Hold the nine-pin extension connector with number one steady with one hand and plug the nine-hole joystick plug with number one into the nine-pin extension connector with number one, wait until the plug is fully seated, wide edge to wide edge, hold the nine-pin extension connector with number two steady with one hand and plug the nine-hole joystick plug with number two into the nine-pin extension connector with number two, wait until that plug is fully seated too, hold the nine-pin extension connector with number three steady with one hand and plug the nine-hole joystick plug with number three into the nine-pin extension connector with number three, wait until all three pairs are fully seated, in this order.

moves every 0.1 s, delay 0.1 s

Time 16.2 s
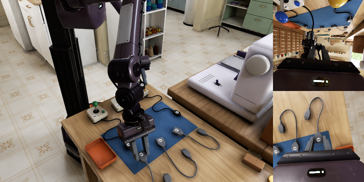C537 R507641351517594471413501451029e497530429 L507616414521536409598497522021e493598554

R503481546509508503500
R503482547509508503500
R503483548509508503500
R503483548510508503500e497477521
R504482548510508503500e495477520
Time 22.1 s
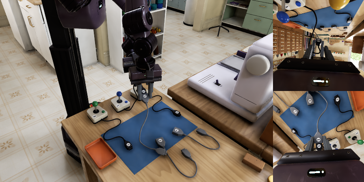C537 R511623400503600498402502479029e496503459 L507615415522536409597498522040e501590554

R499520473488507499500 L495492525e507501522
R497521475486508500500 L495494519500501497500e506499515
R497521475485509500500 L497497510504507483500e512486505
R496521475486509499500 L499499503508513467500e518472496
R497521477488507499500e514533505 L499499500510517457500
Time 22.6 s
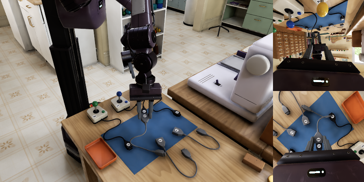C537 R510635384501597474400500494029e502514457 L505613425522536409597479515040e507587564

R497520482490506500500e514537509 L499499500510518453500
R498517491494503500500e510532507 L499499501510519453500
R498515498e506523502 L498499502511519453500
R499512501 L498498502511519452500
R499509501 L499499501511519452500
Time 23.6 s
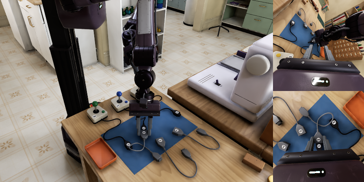C537 R509648377500593463400500501029e508532459 L505613425521536409446427458040e516552553

L499499500511518452500e499501499
L499499501510517455500e499498497
R499499501499501500518 L499499501509516461500e500500500
L499499501505509477500
R499498502500500500500 L499499502501503492500
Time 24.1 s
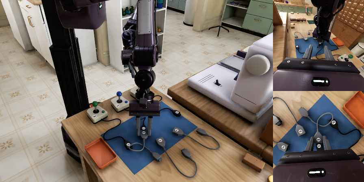C537 R509648377499593462400500502029e508532459 L505613425521536409403499477040e516552553

R499499501
hold
hold
hold
hold
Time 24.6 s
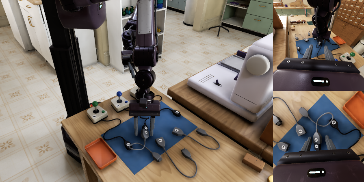C537 R509648377499593463400500501047e508532459 L505613425521536409403502478040e516552552

R499487503500500500493 L510500504500498500500
R501477505500499500500 L522502508499495500500
R507475509500495499500 L532503513498493500500
R513480514500492500500 L540504515498491499500
R521488517500488501500 L543504515497490499500
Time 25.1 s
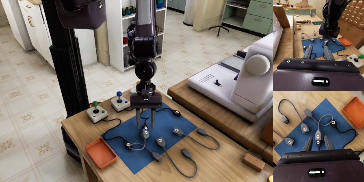C537 R511640380502593463400500496040e508527463 L516614429529534411405501470040e517553555

R526496519501485500500 L543505516497491500500
R527500520501484500500 L543505516498491500500
R528500520501483500500 L541504515498491499500
R527500520501483500500 L534503513498492499500
R526500520500484500500 L524502510498494499500
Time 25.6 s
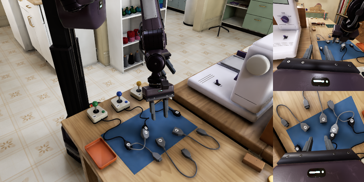C537 R526638391511593466406500467040e507526472 L540617437545530416412501453040e518556562

R527500521501484500500e500501507 L512501506
R528499521501483500500
R527499520501483500500
R526500520501484500500
R522499517500487500500 L499499501
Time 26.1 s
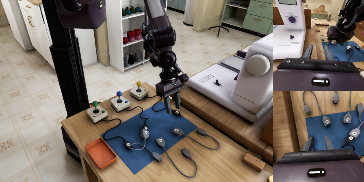C537 R542639402521594473421500439040e507527477 L545618439548529417413501450040e519557563

R515499513500490500500
R507499508
hold
hold
hold
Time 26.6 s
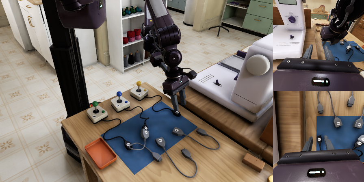C537 R548639406524594476429500430040e507528479 L545618438548529417413501450040e518557563

hold
hold
R500507500500499500500
R501515499
R501519499
R500517499
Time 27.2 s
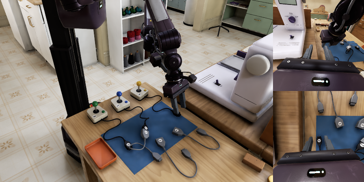C537 R548643405524594476429500429040e508530478 L545618439548529417413501450040e518557563

R499512500
R500508501
hold
hold
R499499501500500500460
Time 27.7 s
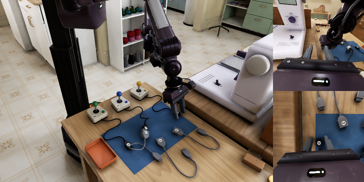C537 R549649405524594476429500429040e509535476 L545618439548529417413501450040e519557563

hold
hold
hold
hold
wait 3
R499488502 L502500492
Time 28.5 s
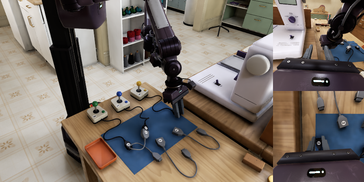C537 R548649405524594476429500429020e509535475 L545618438548529417413501450040e519557563

R500477505501502501500 L505500482500499500500
R503472511505505503500 L505500479
R506472516508508506500 L504500482
R508473520510510508500 L503499490
R508474522511511508500e496481483 L501499498
